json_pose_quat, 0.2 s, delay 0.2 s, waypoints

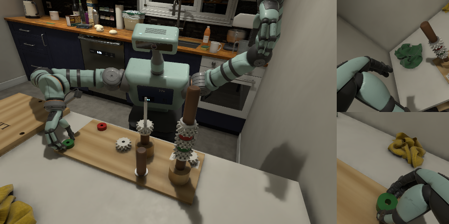R 583 -244 908, 8 45 -89, 98 -17 0, 30, tips 13 16 105, 18 59 105, 4 60 105. L 493 306 1259, 0 0 -100, -100 0 0, 81, tips 13 10 103, 18 -89 104, 3 -90 105. Base. Camera 1020 103 1360, -84 -2 -54, -8 99 8
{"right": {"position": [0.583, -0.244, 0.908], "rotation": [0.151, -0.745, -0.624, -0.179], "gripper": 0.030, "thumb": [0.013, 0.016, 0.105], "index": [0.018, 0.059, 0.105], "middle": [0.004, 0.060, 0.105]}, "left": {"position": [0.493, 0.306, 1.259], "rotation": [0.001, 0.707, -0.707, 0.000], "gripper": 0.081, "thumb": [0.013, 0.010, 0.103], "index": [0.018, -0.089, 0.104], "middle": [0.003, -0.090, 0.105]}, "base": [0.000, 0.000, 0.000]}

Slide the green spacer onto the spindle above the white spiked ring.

{"right": {"position": [0.582, -0.212, 0.953], "rotation": [0.149, -0.746, -0.625, -0.175], "gripper": 0.015, "thumb": [0.014, 0.028, 0.102], "index": [0.018, 0.049, 0.102], "middle": [0.004, 0.055, 0.105]}}
